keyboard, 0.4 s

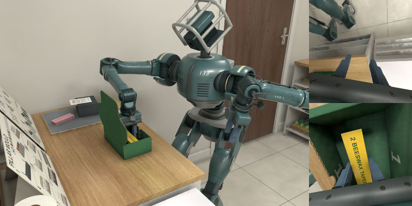R -125 673 1185, 0 100 0, -86 0 -51, 39. L 279 547 975, -19 97 17, 7 18 -98, 48. Base. Camera 709, -1 39 92, 100 1 0

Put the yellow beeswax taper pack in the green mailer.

R> f14 w1 z14
